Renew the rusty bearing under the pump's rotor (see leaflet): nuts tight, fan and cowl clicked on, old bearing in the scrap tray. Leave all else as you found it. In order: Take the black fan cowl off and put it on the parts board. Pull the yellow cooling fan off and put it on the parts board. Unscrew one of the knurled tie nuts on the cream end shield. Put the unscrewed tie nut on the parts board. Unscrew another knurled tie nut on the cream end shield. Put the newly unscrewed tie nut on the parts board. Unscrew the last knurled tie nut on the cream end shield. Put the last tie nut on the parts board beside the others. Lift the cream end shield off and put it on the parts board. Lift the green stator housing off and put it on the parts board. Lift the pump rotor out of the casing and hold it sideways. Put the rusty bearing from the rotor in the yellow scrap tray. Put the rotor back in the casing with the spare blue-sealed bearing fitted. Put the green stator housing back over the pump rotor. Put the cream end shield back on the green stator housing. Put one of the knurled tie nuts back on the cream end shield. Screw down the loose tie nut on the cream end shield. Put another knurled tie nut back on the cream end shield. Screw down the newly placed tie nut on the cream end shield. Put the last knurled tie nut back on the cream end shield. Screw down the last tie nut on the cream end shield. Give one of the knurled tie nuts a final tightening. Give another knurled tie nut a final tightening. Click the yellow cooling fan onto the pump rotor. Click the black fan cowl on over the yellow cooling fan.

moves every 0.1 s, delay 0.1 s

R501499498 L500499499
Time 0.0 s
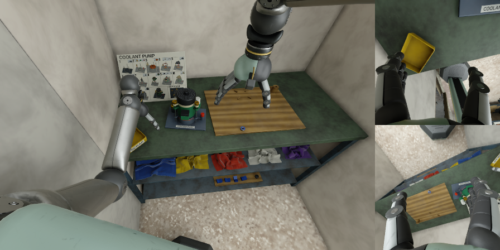C550 R542585350501600500403501524126t500425645i523574647m500574647r477574647e581498286 L444655380500600499597500477126t500576645i523426647m500426647r477426647e440625295 E514550

Ri500503499r500503499
Ri500511495r500511495
Ri500517491r500517491 L501499498
Ri500519489r500519489
Ri500517489r500517489
Ri500512491r500512491
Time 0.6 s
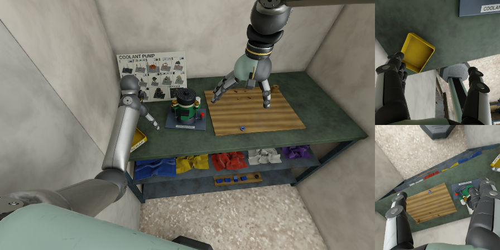C550 R542585350501600500403501524126t500425645i523588639m500574647r477588639e581498286 L444655380500600499597500477126t500576645i523426647m500426647r477426647e440625295 E514550

Ri500509493r500509493
hold
hold
hold
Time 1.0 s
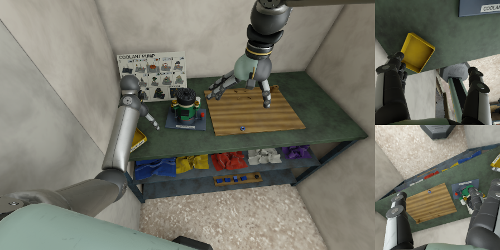C550 R542585350501600500403501524126t500424645i523603629m500574647r477603629e581498286 L444655380500600499597500477126t500576645i523426647m500426647r477426647e440625295 E514550

Le508499501
Le513500501
Le513499502
Le511498502
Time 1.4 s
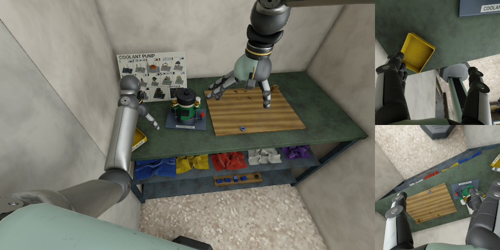C550 R542585350501600500403501524126t500424645i523603629m500574647r477603629e582498286 L444655380500600499597500477126t500576645i523426647m500426647r477426647e443625295 E514550

Rt500501500 L500498499e511498503
Rt500504500m500496500 L503497501502500499500e510498503
Rt500507500m500493500 L509496505504500498500
Rt500510500m500490500 L516492511507500496500
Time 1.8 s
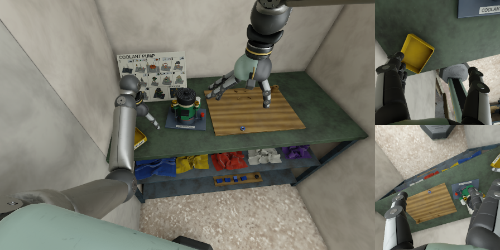C550 R542585350501600500403501524126t500427645i523603629m500571647r477603629e581498286 L445654381501600501597499476126t500576645i523426647m500426647r477426647e448625295 E514550

Rt500511500m500490500 L524488516510499493500
Rt500509500m500489500 L533482521514501490500
Rt500508499m500489499 L539477525517503489500
Rt500506499m500489499 L542472527519510491500
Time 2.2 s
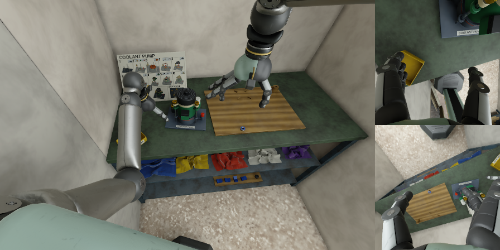C550 R542585350501600500403501524102t500438646i523603629m500558647r477603629e582498286 L457649390513598518596492475126t500576645i523426647m500426647r477426647e454624295 E514550

Rt500506500m500489500 L544467527522519494500
Rt500506500m500489500 L543463525525524497500
Rt500508500m500489500 L543459523528527500500
Rt500509500m500488500 L541458520529528505500
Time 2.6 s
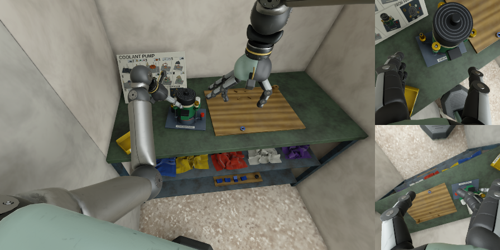C550 R542586350501600500403501524083t500445645i523603629m500545647r477603629e581498286 L476634403530585543584498446126t500576645i523426647m500426647r477426647e468620296 E514550

Rt500509500m500488500 L540455519530528508500e514489507
Rt500509500m500488500 L538455516530528511500e502491512
Rt500509500m500488500 L535455512531527514500e493494513
Rt500509500m500494500 L531458509531526517500
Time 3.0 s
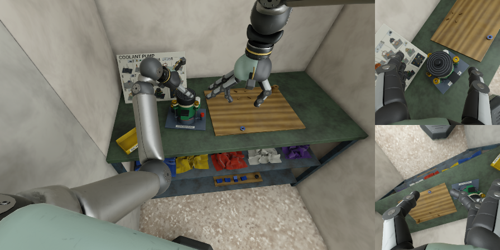C550 R542585350501600500403501524060t500454645i523603629m500532647r477603629e581498286 L494614412542567562552539424126t500576645i523426647m500426647r477426647e474616298 E514550

Rt500509500m500495500 L529459506530525519500
Rt500510500m500496500 L527462504529524522500
Rt500511499m500497500 L525466502528523525500
Rt500512499 L523471500527521526500
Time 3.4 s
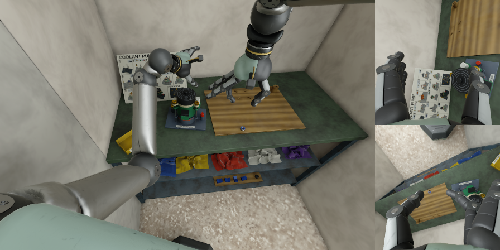C550 R542585350501600500403501524044t500464645i523603629m500525646r477603629e581498286 L507597415548551571505579440126t500576645i523426647m500426647r477426647e466615303 E514550

Rt500506499i500499501m500490498r500499501 L521473498526521528500
Rt500501500i500499500m500500501r500499500 L519477497524521530500
Rt500501500m500501500 L517478496524520531500
Rt500502501i500501499r500501499 L516481495523520531500
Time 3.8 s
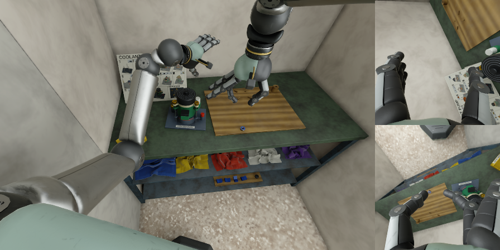C550 R542585350501600500403501524032t500471645i523601631m500521646r477601631e581498286 L516586415550545574453586479126t500576645i523426647m500426647r477426647e453611312 E514550

Rt500503500i500504496m500502500r500504496 L515483495522520531500
Rt500503500i500504496r500504496 L514483495522520532500
Ri500504497r500504497 L513484495522519532500
Ri500502498r500502498 L511486495522520532500
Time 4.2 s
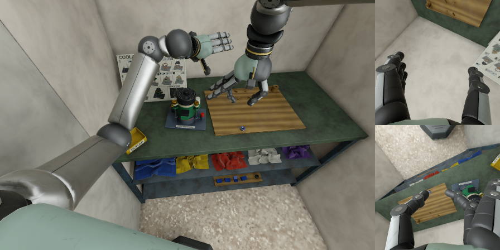C550 R542585350501600500403501524033t500473645i523600632m500524646r477600632e581498286 L522579414551545574419553523126t500576645i523426647m500426647r477426647e444601320 E514550

Ri500503497r500503497 L509488495520520533500
Ri500501499r500501499 L507491494519521533500
L506494492518521534500
L502498490515521534500
